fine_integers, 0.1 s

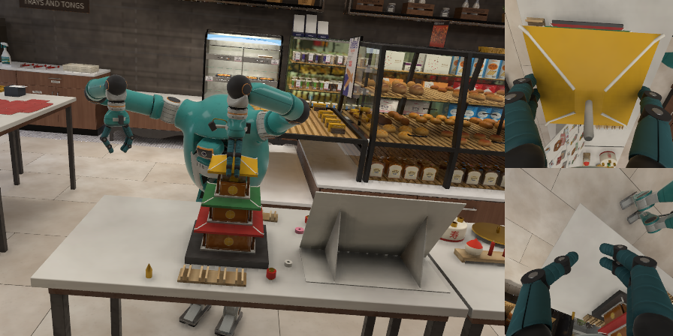R 473 -231 213, 0 0 -100, -85 53 0, 31, tips 0 -24 145, 12 23 146, -12 24 146. L 590 277 279, -1 0 -100, -94 -33 1, 126, tips 0 80 143, 12 -79 144, -12 -79 144. Base. Camera 1713 694 678, -90 -29 -32, -33 94 8
47283,-23145,21314,15284,-27445,42,3068,0,-2424,14508,1151,2348,14632,-1152,2361,14619,59015,27652,27871,25587,-18147,-81,12610,0,7966,14250,1151,-7910,14354,-1151,-7902,14372,0,0,0

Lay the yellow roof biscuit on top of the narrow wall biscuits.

47252,-23167,21319,15289,-27445,31,3097,0,-2495,14518,1152,2394,14614,-1152,2371,14613,59481,28045,27605,25690,-18198,-47,12610,0,6210,14826,1151,-6561,14840,-1151,-6346,14939,14,2,-3
